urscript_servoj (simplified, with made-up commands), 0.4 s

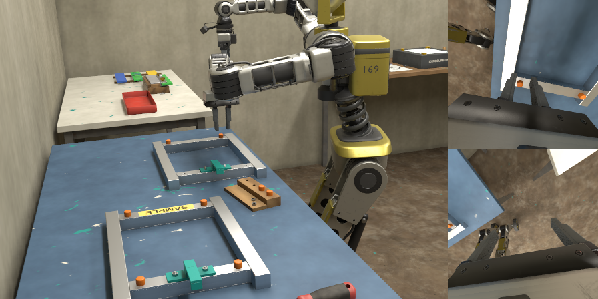R joints -25 116 29 98 113 -87 20, 403 -405 228, 0 0 -100, 0 -100 0, 110. L joints 81 13 -86 98 -99 92 13, 390 -17 79, 0 -1 -100, 94 33 0, 28. Torso joints 419. Base. Camera 221 1638 533, 10 -95 -31, -100 -9 -5
right: servoj([-0.4438, 2.0258, 0.5021, 1.7162, 1.9772, -1.5269, 0.3478])
right: rq_move(0)
left: servoj([1.4096, 0.2244, -1.5052, 1.7024, -1.7242, 1.6137, 0.2329])
left: rq_move(189)
set_torso([0.419])
set_base([0.000, 0.000, 0.0000])

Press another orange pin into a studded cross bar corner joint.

left: servoj([1.3891, 0.6173, -1.4913, 2.0720, -1.7110, 1.6154, 0.2098])
set_base([0.000, 0.000, 0.0003])
